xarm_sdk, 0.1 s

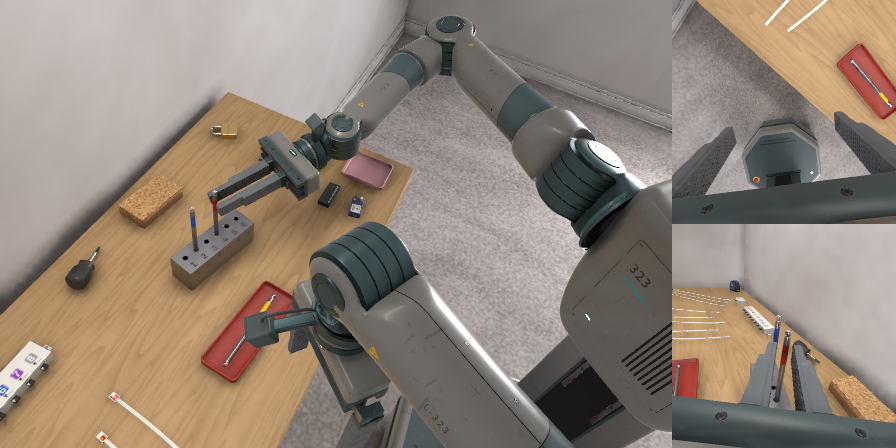R 594 -497 989, 97 18 -18, 18 -98 -1, 20. L 596 -102 1067, 0 0 -100, 0 -100 0, 128. Camera 780 91 1689, -39 -52 -76, -89 43 16
right.set_servo_cartesian([593.7, -496.8, 989.4, -176.1, -79.4, 6.4])
right.set_gripper_position(134)
left.set_servo_cartesian([596.5, -102.3, 1067.0, -179.9, 0.2, 0.1])
left.set_gripper_position(850)

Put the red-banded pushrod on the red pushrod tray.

right.set_servo_cartesian([593.7, -496.9, 989.4, -175.7, -79.3, 6.1])
right.set_gripper_position(1)
left.set_servo_cartesian([596.4, -102.4, 1067.0, -180.0, 0.1, 0.1])
